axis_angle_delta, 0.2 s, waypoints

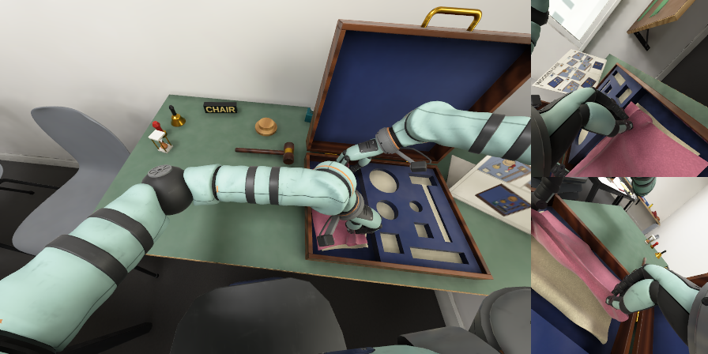R 458 -296 62, 0 1 -100, 22 98 1, 0, tips 18 33 104, 18 46 105, 4 42 102. L 289 -256 62, -3 -13 -99, 23 97 -13, 1, tips 16 -31 105, 18 -44 104, 3 -46 104. Base. Head -7 44. Camera 200 -13 488, 52 -9 -85, -12 -99 3

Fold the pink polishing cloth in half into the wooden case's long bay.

right position: -0.3 -1.4 -1.7; rotation: -0.92 -0.23 -0.33 0.2; thumb: -0.1 0.3 -0.1; index: 0.0 -0.3 -0.1; middle: 0.0 0.0 0.0
left position: -0.3 -1.4 -1.8; rotation: -0.95 0.18 0.27 1.8; gripper: 0.0; thumb: 0.1 -0.4 -0.1; index: 0.0 0.2 -0.1; middle: 0.0 0.4 -0.2
base: 0.0 0.0 0.0
